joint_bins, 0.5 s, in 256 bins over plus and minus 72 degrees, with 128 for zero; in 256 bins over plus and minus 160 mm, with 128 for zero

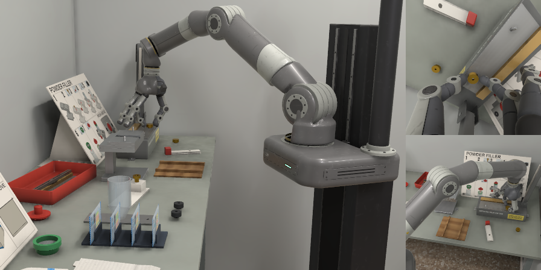R joints 64 51 -4 59 -17 82 -105, 361 -644 99, 5 1 -100, 98 21 5, 27, tips 0 -26 175, 30 106 171, 0 24 177, -30 106 171. Torso joints 691. Base. Camera 819 1273 493, -32 -92 -22, -94 33 2

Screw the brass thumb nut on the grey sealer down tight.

135 132 143 121 111 137 47 35 128 130 129 128 142 117 128 124 128 128 142 117 128 128 128 128
